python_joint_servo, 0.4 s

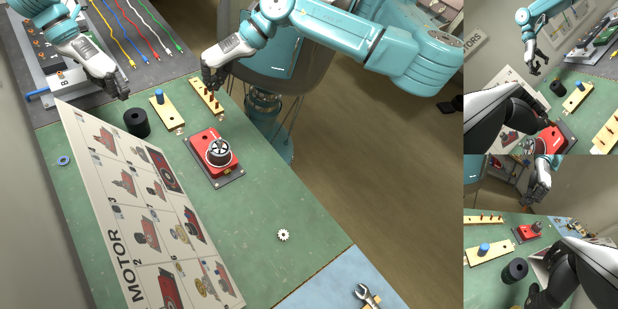R joints 96 50 -71 79 113 -81 -51, 558 -243 142, 0 0 -100, 17 99 0, 31, tips 16 15 108, 16 79 109, 6 43 74. L joints 112 24 -87 122 63 -68 66, 439 -40 159, 8 -9 -99, -75 65 -12, 0, tips 15 -40 124, 17 -53 126, 7 -44 64. Torso joints 239. Base. Camera 879 171 621, -52 -17 -84, -42 91 8
right.servo_j([1.683, 0.864, -1.242, 1.379, 1.971, -1.410, -0.882])
right.gripper.move(0.031)
right.move_thumb(0.016, 0.015, 0.108)
right.move_index(0.016, 0.079, 0.109)
right.move_middle(0.006, 0.043, 0.074)
left.servo_j([1.946, 0.415, -1.527, 2.136, 1.101, -1.191, 1.153])
left.gripper.move(0.000)
left.move_thumb(0.015, -0.040, 0.124)
left.move_index(0.017, -0.053, 0.126)
left.move_middle(0.007, -0.044, 0.064)
torso.move(0.239)
base.move(0.000, 0.000, 0.000)

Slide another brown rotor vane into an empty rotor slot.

right.servo_j([1.684, 0.864, -1.242, 1.379, 1.970, -1.411, -0.881])
right.gripper.move(0.032)
right.move_thumb(0.015, 0.015, 0.108)
right.move_index(0.015, 0.079, 0.108)
left.servo_j([1.966, 0.392, -1.575, 2.047, 1.010, -1.481, 1.527])
left.move_thumb(0.016, -0.048, 0.121)
left.move_index(0.018, -0.045, 0.122)
left.move_middle(0.007, -0.045, 0.063)
